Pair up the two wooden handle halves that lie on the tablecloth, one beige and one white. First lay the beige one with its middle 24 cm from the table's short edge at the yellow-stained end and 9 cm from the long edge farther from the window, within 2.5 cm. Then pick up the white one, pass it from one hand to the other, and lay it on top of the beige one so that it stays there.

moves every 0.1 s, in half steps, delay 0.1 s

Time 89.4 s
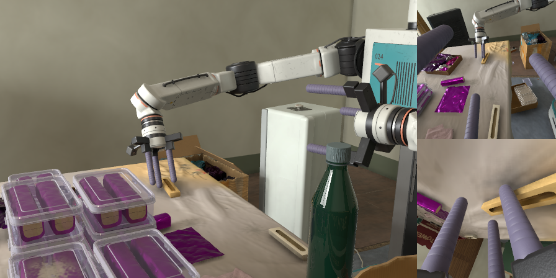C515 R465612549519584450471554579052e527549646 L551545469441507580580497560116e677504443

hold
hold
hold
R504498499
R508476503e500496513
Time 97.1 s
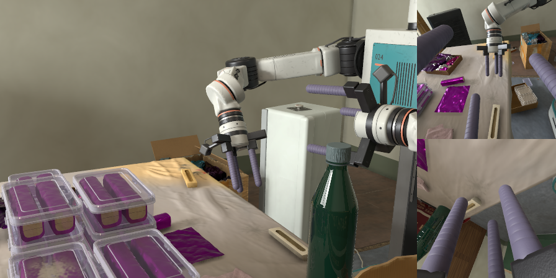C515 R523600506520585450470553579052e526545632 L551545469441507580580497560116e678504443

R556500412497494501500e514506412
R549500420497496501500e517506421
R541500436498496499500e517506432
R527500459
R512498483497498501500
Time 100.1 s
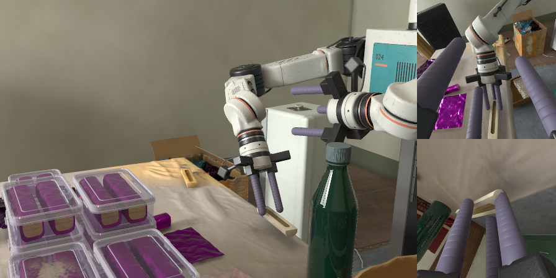C515 R529606495520584449469555578035e528548625 L543547491451521585587509548080e664494447

R449478590500506500500e489490581 L449528590471518503500
R450480588500506500500e494492578 L447532585471518503493
R449482590501506498500e498490578 L444536580470520502500
R449486592503506499500e503496575 L441540577470520502495
R449488592502506501500e507496572 L438544574469518504500
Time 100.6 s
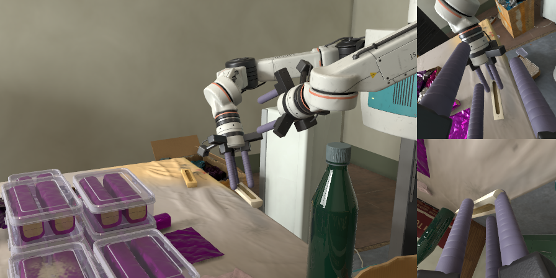C515 R516601517517584448474555579035e526546644 L529556512465542584594521528060e643486455

R449488590500506500500e509494571 L436546569469518504496
R447488590500506500500e511494565 L436548562469520504500
R449490590500506500500e514498562 L435552560469520504500
R449490590500508500500e517496561 L432554557469518504500
R450490588500508500500e518496557 L431556552469518504497
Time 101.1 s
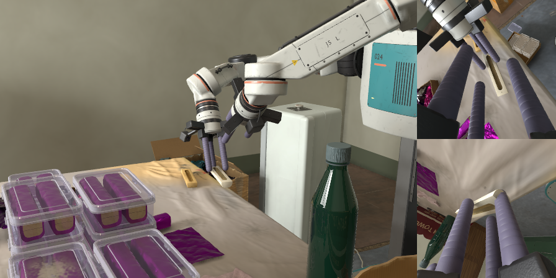C515 R499599545513584447480555581035e530544669 L508572532481566572596529499055e609485479

R450490588500506500500e518496551 L432556548469518504500
R451492587501506498500e516492544 L432556544469518504500
R458494572502506501500e515494535 L441548535473516503500
R471494553502504501500e511498523 L458536523480512504500
R486494527 L480516508
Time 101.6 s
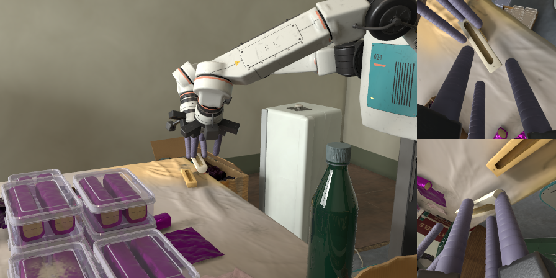C515 R487597565510584446484555582035e535542681 L492586544490582557593527477052e591494499

L496504499
L502496494499498502500
hold
hold
hold
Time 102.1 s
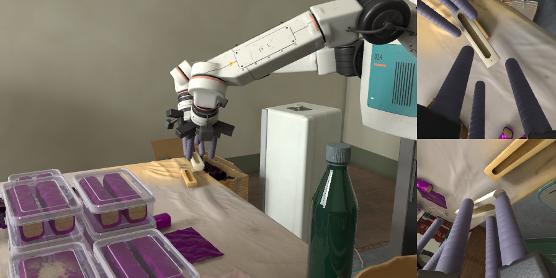C515 R486597567510584446484554582035e536542682 L490587544490583555593528475052e589496503

L503496499
R503498499 L505494498500500500500
hold
hold
hold
L501510509508500501500
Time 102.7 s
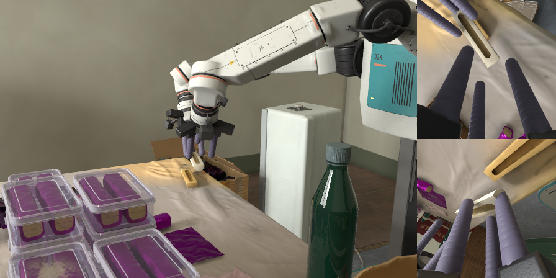C515 R486597567510584446484555582035e536542682 L491587544490583555593528475052e589496503

L500524519516500503500
L498534523520502505500
L497534527518502504500
L500528525512500502500
L500518519506500502500
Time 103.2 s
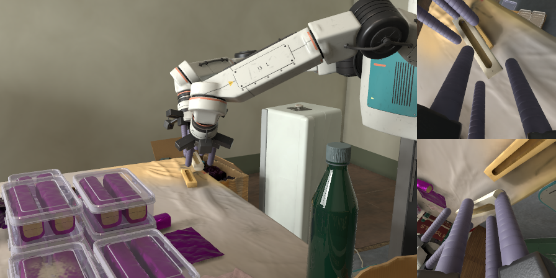C515 R486597567510584447484554582035e536542683 L490595550489575566592533478052e586506499

L500508511
hold
hold
L505498498500498500480
hold
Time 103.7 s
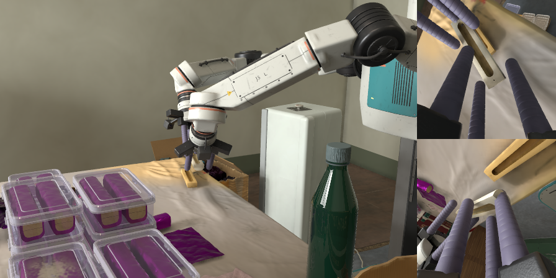C515 R486597567510584446484555582035e536542683 L489597552488573567592534479052e586507499

hold
hold
hold
hold
L502496501500500500496
hold
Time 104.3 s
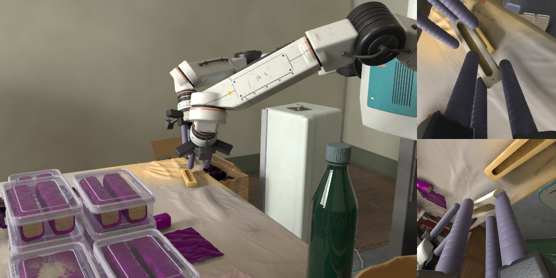C515 R486597567510584446485555582035e536542683 L489597551488574567592534479035e586507499

hold
L503498499502500501500
hold
R503498499500500500517
hold
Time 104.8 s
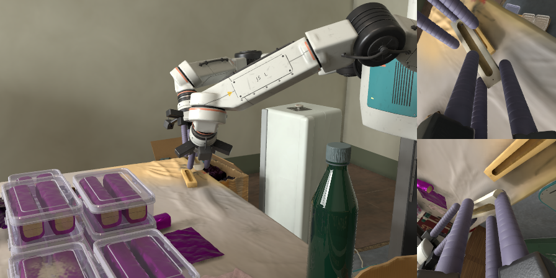C515 R486597567510584446485555582035e536542683 L489597551488573567592534479035e586507499

R504498499
hold
R501494503
R497478514
R494462530500504500506 L503498503
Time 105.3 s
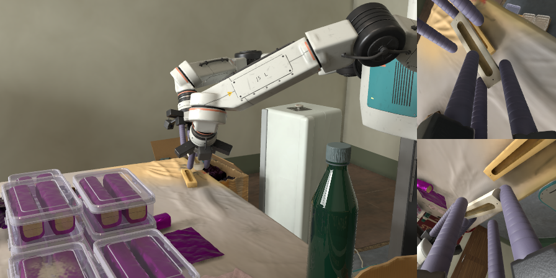C515 R486596568510584446485555582052e536541683 L489597551488573567592534479035e586507499

R487450550499508502500 L498498518
R479448567500512500508e522484540 L491500539
R472452575500518500500e523488538 L484508558500498500500
R469460578500520500504e525486538 L481516566499496502500
R472468567500518500500e521486531 L486526552
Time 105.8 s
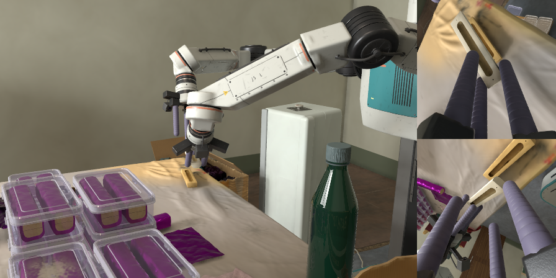C515 R480584584503584445494555583069e543536695 L486598561488573567592533480035e583511507

R479476548500514500500e516496520 L493530527
R490488524502508501500 L497518508
L502504501
L504498499
R504496501500500500500
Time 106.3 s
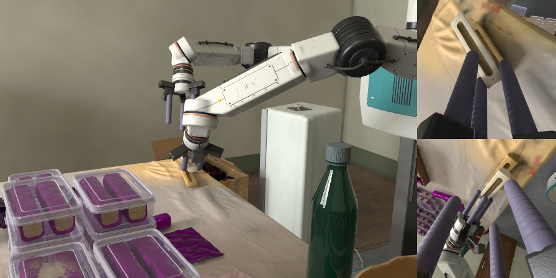C515 R476580593499584445502555584070e545535699 L484603567487573567592534481035e581514509

hold
R503498499
hold
R504498495
hold
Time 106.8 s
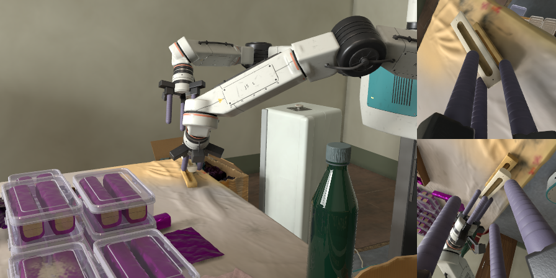C515 R476580593499584445502555584070e545535699 L484603567487573567592534481035e581514509

hold
hold
L504516501501500498500
L504534501
L504532501
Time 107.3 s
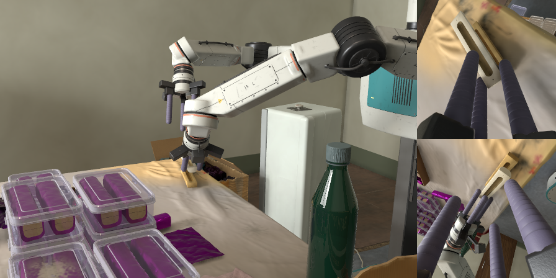C515 R476580593499584445502555584070e545535698 L484605567487573567592534481035e581515510

L503520499500500500517
L503508499
L504500499
hold
L505494498
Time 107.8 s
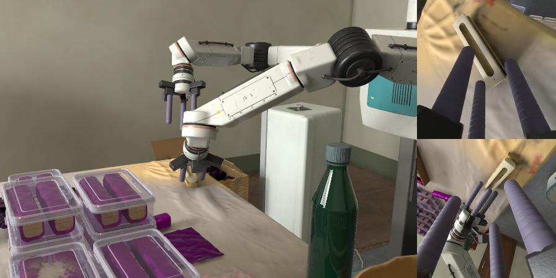C515 R476580593499584445502555584070e545535699 L484610567488573567592533481052e580520510

L504482495
L503466491500500500510
L505446485
L508432482500500500514
L508422477
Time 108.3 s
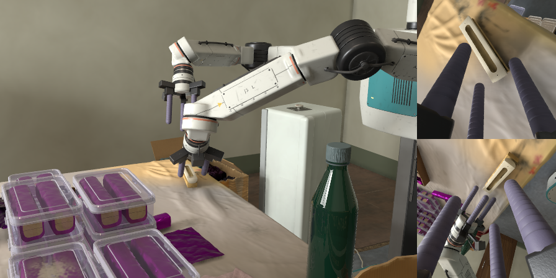C515 R476580593499584445502555584070e545535699 L484604566488573567592533481062e581515509

L508418477500500500509
L507428481
L505446485
L505472493
L503492497
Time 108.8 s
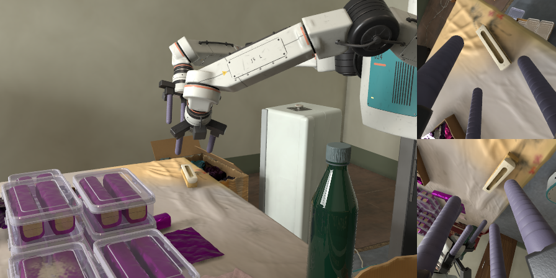C515 R476580593499584445502555584070e545535698 L485584560487574567592533481085e585502505

hold
hold
hold
hold
hold
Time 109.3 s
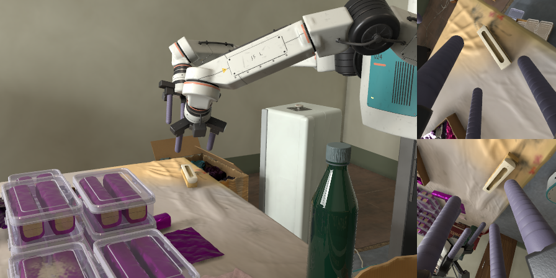C515 R476580593499584445502555584070e545535698 L485584560488574567592533481085e585502505

hold
hold
hold
hold
hold
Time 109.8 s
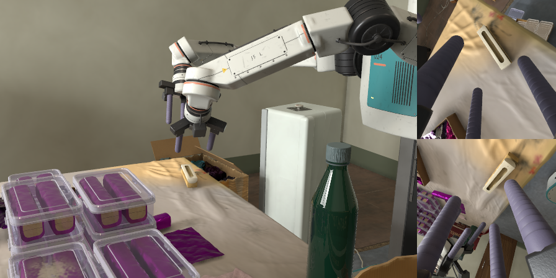C515 R476580593499584445502555584070e545535698 L485584560488574567592533481085e585502505

done
